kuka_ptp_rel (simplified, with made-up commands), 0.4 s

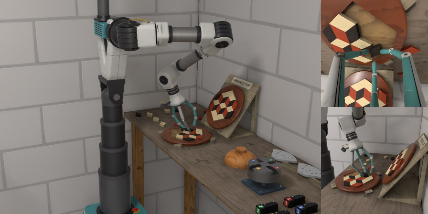R joints 94 21 -132 126 -134 71 -120, 372 -98 834, 39 -8 -92, 47 88 12, 42, tips 0 -28 199, 24 14 200, -24 14 199. Torso joints 440. Base. Camera -618 -1912 1596, 40 87 -30, 91 -42 0

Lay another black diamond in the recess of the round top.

PTP_REL {A1 -1.31, A2 -0.17, A3 4.16, A4 -10.33, A5 17.37, A6 1.64, A7 -16.87}
GRIP(42.7)
